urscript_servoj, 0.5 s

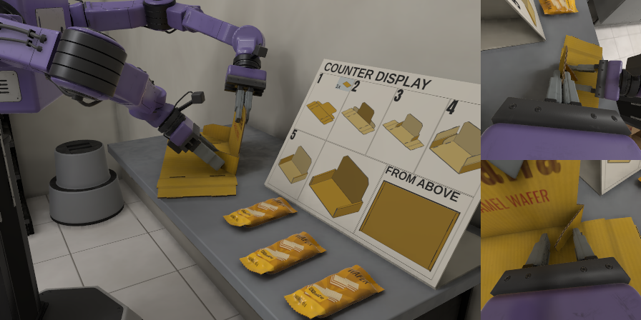R joints 86 42 65 124 -6 91 75, 499 -120 27, 74 -4 -68, -1 -100 5, 46. L joints 96 10 71 63 124 67 -71, 563 -91 123, -14 -63 -77, -98 1 18, 7. Torso joints 710. Base. Camera 462 -1072 386, 9 93 -35, 100 -10 0
servoj([1.4933, 0.7263, 1.1362, 2.1724, -0.1018, 1.5967, 1.3043]) # right
rq_move(130) # right
servoj([1.6831, 0.1830, 1.2417, 1.0986, 2.1558, 1.1682, -1.2345]) # left
rq_move(237) # left
set_torso([0.710])
set_base([0.000, 0.000, 0.0000])

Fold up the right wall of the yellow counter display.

servoj([1.5114, 0.8770, 1.1097, 2.2296, -0.1030, 1.5048, 1.2902]) # right
rq_move(8) # right
servoj([1.6834, 0.1840, 1.2416, 1.1013, 2.1552, 1.1633, -1.2304]) # left
rq_move(255) # left
set_base([0.000, 0.000, 0.0004])
